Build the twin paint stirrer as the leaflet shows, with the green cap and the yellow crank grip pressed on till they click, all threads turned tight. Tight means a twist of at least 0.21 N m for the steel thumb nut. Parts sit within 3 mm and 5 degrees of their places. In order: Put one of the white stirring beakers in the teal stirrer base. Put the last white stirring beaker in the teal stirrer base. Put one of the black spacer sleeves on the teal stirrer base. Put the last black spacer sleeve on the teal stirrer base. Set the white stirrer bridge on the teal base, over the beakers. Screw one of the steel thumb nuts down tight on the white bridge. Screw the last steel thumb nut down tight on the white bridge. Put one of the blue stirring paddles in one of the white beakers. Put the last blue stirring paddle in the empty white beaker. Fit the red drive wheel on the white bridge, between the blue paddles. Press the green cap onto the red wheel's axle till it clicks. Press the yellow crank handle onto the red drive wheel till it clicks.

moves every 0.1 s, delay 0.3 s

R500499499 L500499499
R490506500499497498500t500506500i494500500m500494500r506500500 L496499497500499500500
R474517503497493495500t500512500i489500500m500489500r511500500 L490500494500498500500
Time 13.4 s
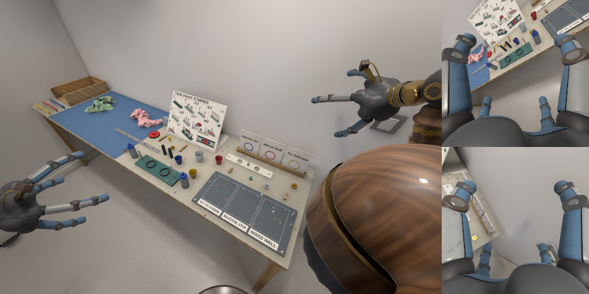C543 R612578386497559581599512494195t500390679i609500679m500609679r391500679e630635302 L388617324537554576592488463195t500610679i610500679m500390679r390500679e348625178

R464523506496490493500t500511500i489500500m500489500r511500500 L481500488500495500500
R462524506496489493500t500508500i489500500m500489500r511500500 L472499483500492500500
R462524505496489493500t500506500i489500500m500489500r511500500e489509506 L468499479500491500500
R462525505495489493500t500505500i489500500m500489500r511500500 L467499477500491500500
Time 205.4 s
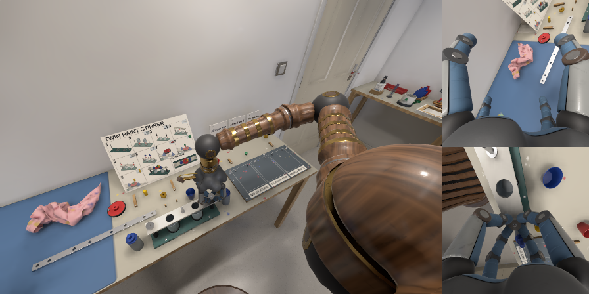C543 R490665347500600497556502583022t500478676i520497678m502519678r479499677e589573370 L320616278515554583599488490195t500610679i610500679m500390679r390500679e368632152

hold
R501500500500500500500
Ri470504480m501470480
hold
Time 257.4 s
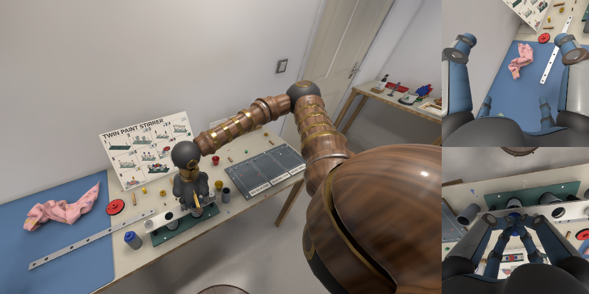C543 R473657337496600507409493541007t500487678i511500677m500513678r483500679e568567377 L320612278515553583599488490195t500610679i610500679m500390679r390500679e366630152

R501501500
R501502500
R501503499
hold
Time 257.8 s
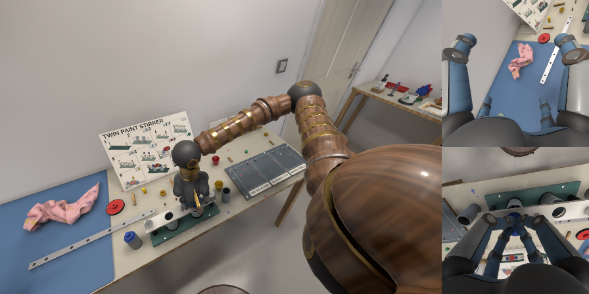C543 R473657337496600507409493541007t500487678i511500677m500513678r483500680e568567377 L320612278515554583599488490195t500610679i610500679m500390679r390500679e366630152

R501502500
R502501499
R501501498
R501500497
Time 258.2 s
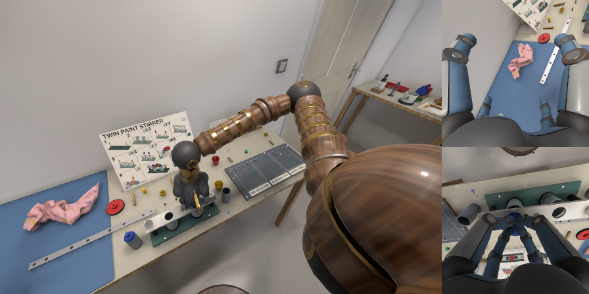C543 R473657337496600508409493541007t500487677i511500677m500513678r483500679e568567377 L320612278515554583599488490195t500610679i610500679m500390679r390500679e366630152

R500499497
R501500498
R500499499
hold
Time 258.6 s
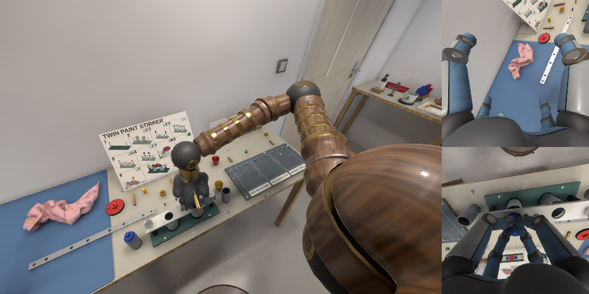C543 R473657336496600508409493541007t500487678i511500677m500513678r483500680e567567377 L320612278515554583599488490195t500610679i610500679m500390679r390500679e366630152

R499500499
R500501499
R500502499m493481488r522501488
R501503499
hold
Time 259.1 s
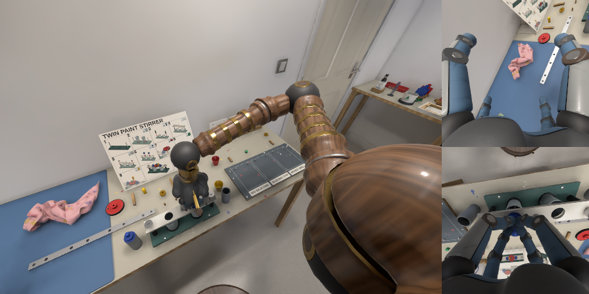C543 R473657336496600508409493541007t500487678i511500677m500513678r483500680e567567377 L320612277515554583599488490195t500610679i610500679m500390679r390500679e366630152

R501503500
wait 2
R500502500
R498501500
hold
R499499501
R499499500
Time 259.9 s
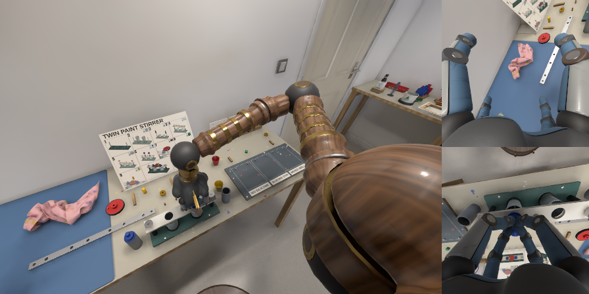C543 R473657336497600508409494541007t500487678i511500677m500513678r483499680e566567377 L320612278515554583599488490195t500610679i610500679m500390679r390500679e366630152

R501500499
R501501498
R501502499
R501503499
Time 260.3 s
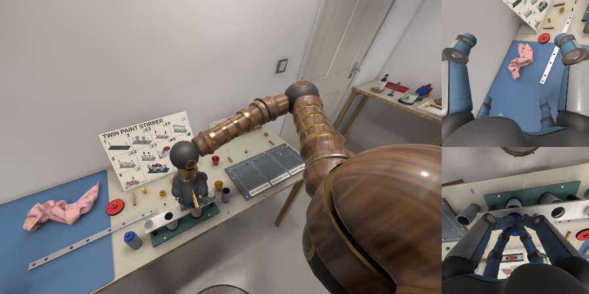C543 R472657337497600508409494541007t500487678i511500677m499513678r483499680e566567377 L320612278515554583599488490195t500610679i610500679m500390679r390500679e366630152

R500503499
R499502500
R499501501
R500501499
R501501499t500514492m494480488r521502488
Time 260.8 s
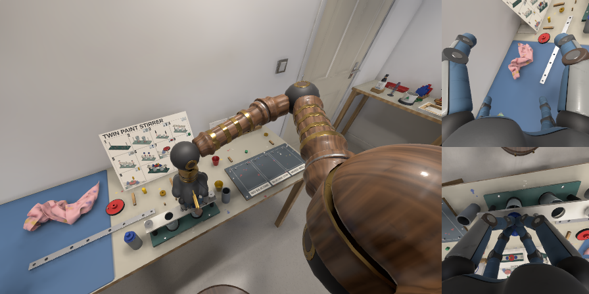C543 R472657337496600508409493541007t500487678i511500677m500513678r483499680e566567377 L320612278515553583599488490195t500610679i610500679m500390679r390500679e366630152

R501502499
hold
R501503499
R501502500
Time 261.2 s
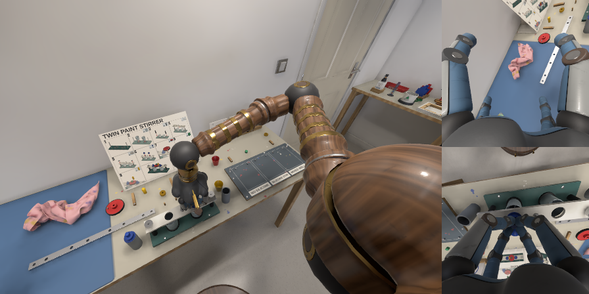C543 R472657337497600508409494541007t500487678i511500677m500513678r483500680e566567377 L320612278515554583599488490195t500610679i610500679m500390679r390500679e366630152

R500501502
hold
R500500502
R501499503
R502500501
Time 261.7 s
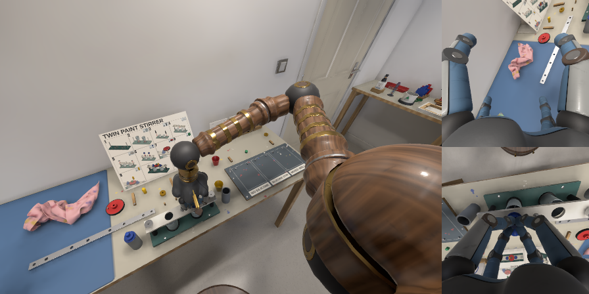C543 R473657337496600508409494541007t500487678i511500677m500513679r483500680e567567377 L320612278515553583599488490195t500610679i610500679m500390679r390500679e366630152

R502502500
hold
R501503500
hold
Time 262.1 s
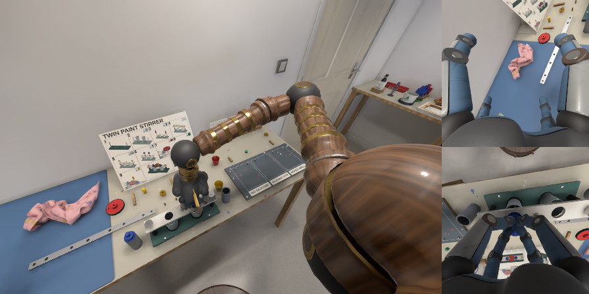C543 R473657337496600507409494541007t500487678i511500677m500513679r482500680e568567377 L320612278515553583599488490195t500610679i610500679m500390679r390500679e366630152

R502501502
R503501503
R502501503
R502499503
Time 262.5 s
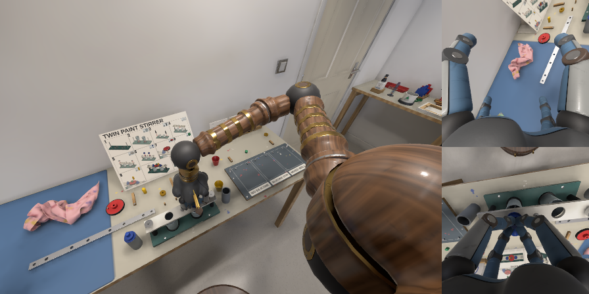C543 R473657337496600508409493541007t500487678i511500677m500513679r482500680e567568377 L320612278515553583599488490195t500610679i610500679m500390679r390500679e366630152

R502500501
R502501500t500514491m494480487r522502487
R502501500
R501502500
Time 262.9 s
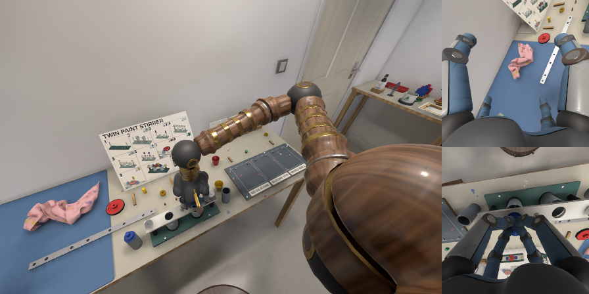C543 R473657337496600507409494541007t500487678i511500677m500513679r482500680e568567377 L320612278515553583599488490195t500610679i610500679m500390679r390500679e366630152

hold
R502502500
R502501501
R503501501
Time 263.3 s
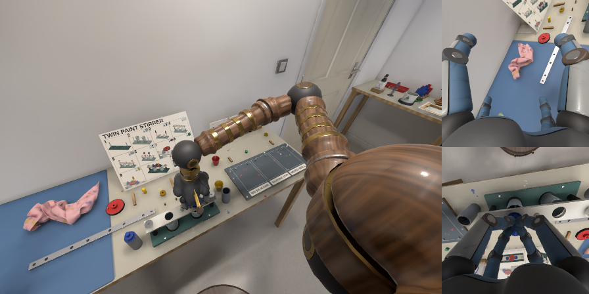C543 R473657337496600507409493541007t500487678i511500677m500513679r483500680e568568377 L320612278515554583599488490195t500610679i610500679m500390679r390500679e366630152

R503501500
R503499499
R502499500
R502501501
R501502501
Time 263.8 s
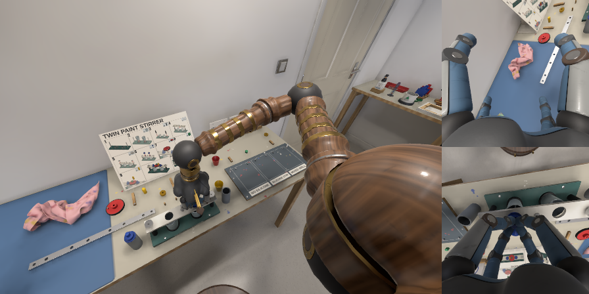C543 R473657337496600507409493541007t500487677i511501677m500514679r483500680e569568377 L320612278515553583599488490195t500610679i610500679m500390679r390500679e366630152

R501503500
hold
R502503500
R502502498
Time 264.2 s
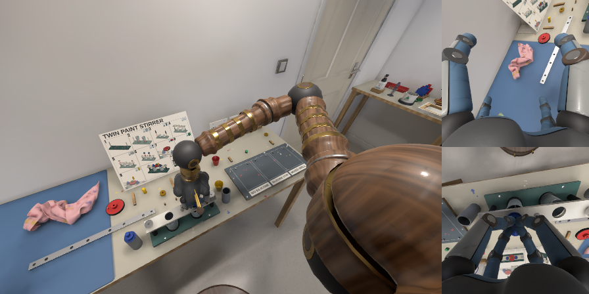C543 R473657337496600507409493541007t500487677i511501677m500514679r483500680e569568377 L320612278515553583599488490195t500610679i610500679m500390679r390500679e366630152

R502501498
R502500498
R501499497
R500500498
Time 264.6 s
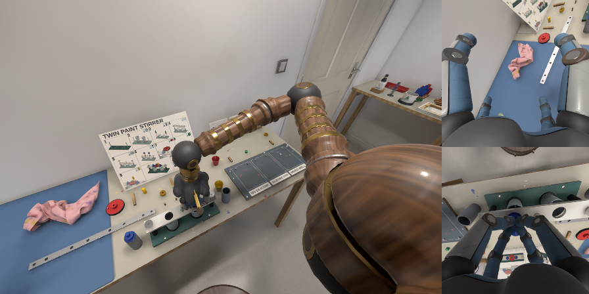C543 R473657337496600508409493541007t500487677i511501677m500514679r483500680e568568377 L320612278515554583599488490195t500610679i610500679m500390679r390500679e366630152

R500501499
R501502499
hold
R502502498
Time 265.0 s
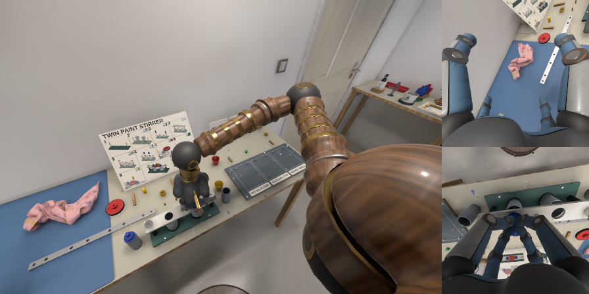C543 R473657336496600508409493541007t500487677i511501677m500514679r483500680e568568376 L320612278515554583599488490195t500610679i610500679m500390679r390500679e366630152

R501501498
R499500498
R501501499r521501488
R503501499
R503502499
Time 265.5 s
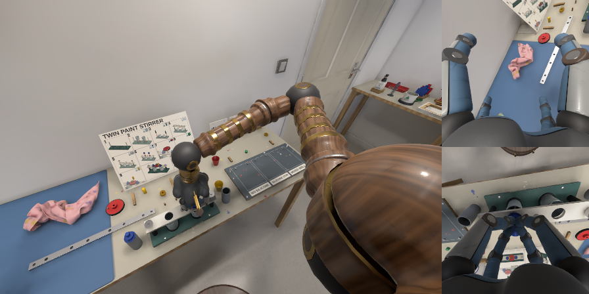C543 R473657336496600508409493541007t500487677i511501677m500514679r483500680e567568377 L320612278515554583599488490195t500610679i610500679m500390679r390500679e366630152

R502503499
hold
hold
R500502499m495479486
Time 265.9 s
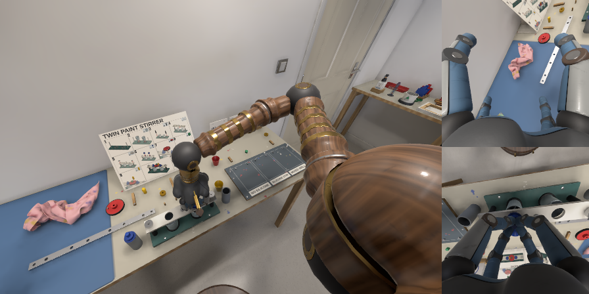C543 R473657336496600508409493541007t500487677i511501677m500514679r483500680e568568377 L320612278515553583599488490195t500610679i610500679m500390679r390500679e366630152

R499501498
hold
R499499499
hold
R500501499
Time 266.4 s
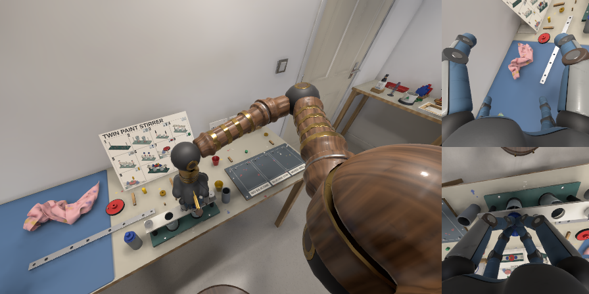C543 R473657336496600508409493541007t500487677i511500677m500513678r483500680e567568377 L320612278515554583599488490195t500610679i610500679m500390679r390500679e366630152

R501502500
R501503500
hold
R499503500
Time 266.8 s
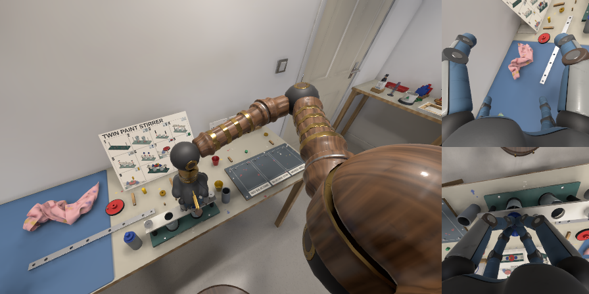C543 R473657336496600508409493541007t500487678i511500677m500513678r483500680e567568377 L320612277515554583599488490195t500610679i610500679m500390679r390500679e366630152

R497501500
hold
R497500501
R498499500
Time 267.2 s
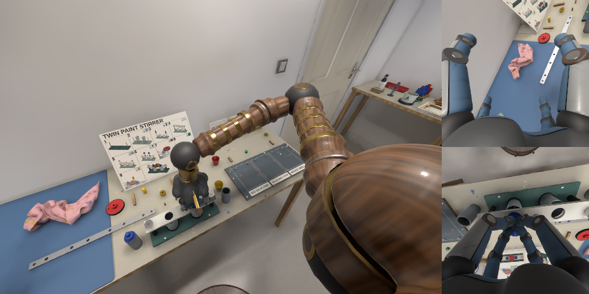C543 R473657336496600508409493541007t500487678i511500677m500513678r483500680e567568377 L320612278515553583599488490195t500610679i610500679m500390679r390500679e366630152

R500500499
R501501499
R501502499
hold
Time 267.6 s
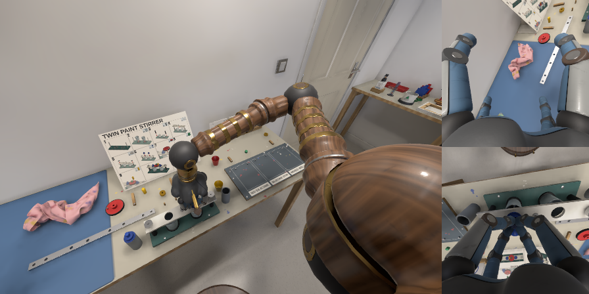C543 R472657337497600508409494541007t500487678i511500677m500513678r483499680e566568377 L320612278515554583599488490195t500610679i610500679m500390679r390500679e366630152

R500502499
R499501499
R499500500
R501501501
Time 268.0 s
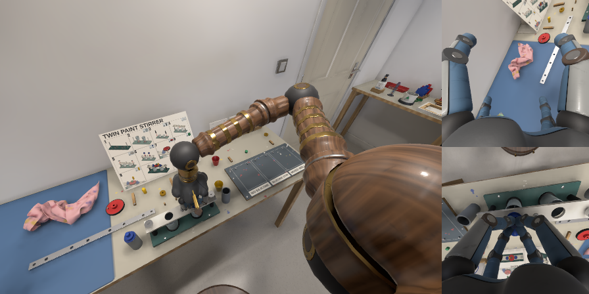C543 R472657337497600508409494541007t500487678i511500677m500513678r483500680e567569377 L320612278515553583599488490195t500610679i610500679m500390679r390500679e366630152

hold
R501502500
R501503500
hold
R500502502
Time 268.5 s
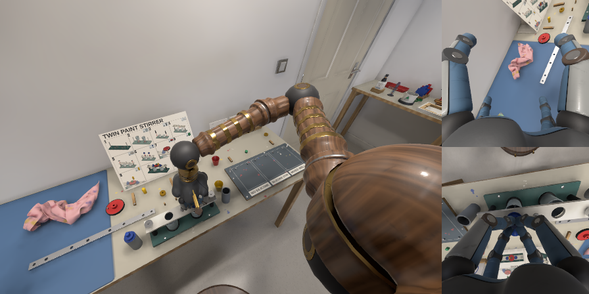C543 R472657337496600508409494541007t500487677i511500677m500513678r483500680e567569377 L320612278515553583599488490195t500610679i610500679m500390679r390500679e366630152

R499501503
R498500503
R499499503
R501500502
R502501501
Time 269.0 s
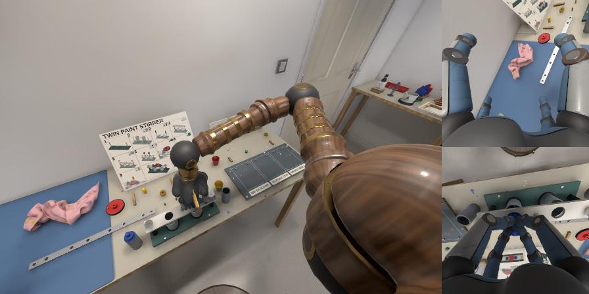C543 R472657337497600507409494541007t500487678i511500677m500513678r483500680e567569377 L320612278515553583599488490195t500610679i610500679m500390679r390500679e366630152

hold
hold
R501500500500500500500
hold
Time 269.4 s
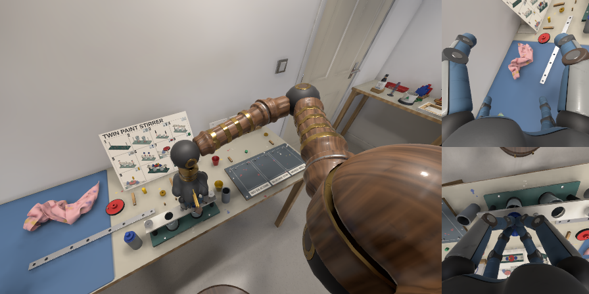C543 R473657337496600507409494541007t500487677i511500677m500513678r483500680e568569377 L320612278515554583599488490195t500610679i610500679m500390679r390500679e366630152

hold
hold
hold
R501499500
